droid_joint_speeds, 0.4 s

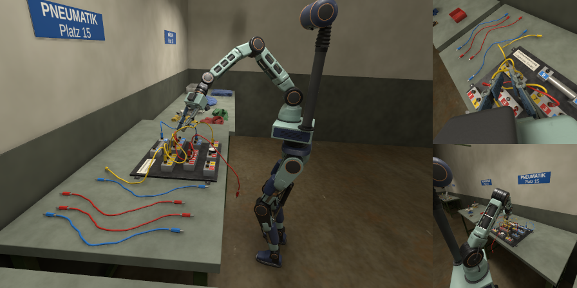R joints -15 40 37 93 16 18 -55, 469 538 1080, 13 69 -72, 98 -20 -1, 26. Torso joints 416. Base. Camera -96 1486 1445, 35 -86 -38, -92 -39 4

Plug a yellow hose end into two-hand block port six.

[0.05, 0.01, 0.02, -0.03, -0.01, 0.04, -0.03, 0.81, 0.000, 0.000, 0.000, 0.000]
